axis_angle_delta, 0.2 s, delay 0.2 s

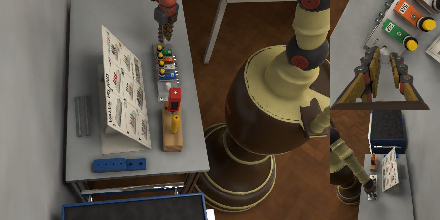R 440 -331 111, 0 0 -100, 79 61 0, 20. Base. Camera 616 617 1280, -11 -45 -89, -99 10 7

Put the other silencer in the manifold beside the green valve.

position: 0.0 0.0 -1.9; rotation: 0.95 0.21 -0.21 0.1; gripper: 1.4
